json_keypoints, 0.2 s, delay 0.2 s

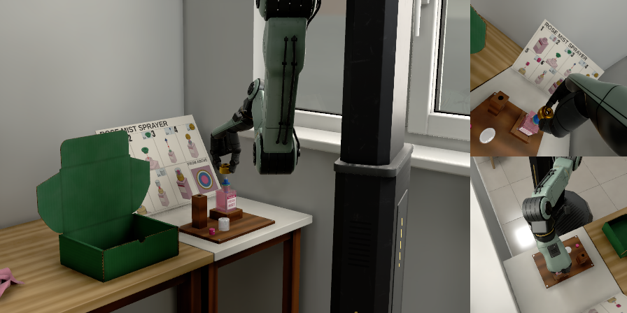R 407 -463 175, 1 -1 -100, 94 -34 1, 17, tips 20 32 149, 20 81 150, 8 54 75, -14 51 67. Camera -366 1412 669, 36 -91 -22, -93 -37 1
{"arm": {"points": [405.9, -461.7, 295.4, 389.5, -456.3, 175.2, 423.9, -468.9, 175.6], "thumb": [19.9, 31.7, 148.7], "index": [20.0, 81.2, 150.0], "middle": [8.3, 53.8, 75.5], "ring": [-13.8, 50.7, 67.5]}}

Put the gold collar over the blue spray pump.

{"arm": {"points": [405.4, -462.3, 276.1, 396.2, -459.6, 156.0, 416.3, -466.9, 156.2], "thumb": [20.9, 46.8, 144.7], "index": [23.0, 65.1, 146.0], "middle": [8.3, 53.8, 75.4], "ring": [-13.8, 51.7, 67.5]}}
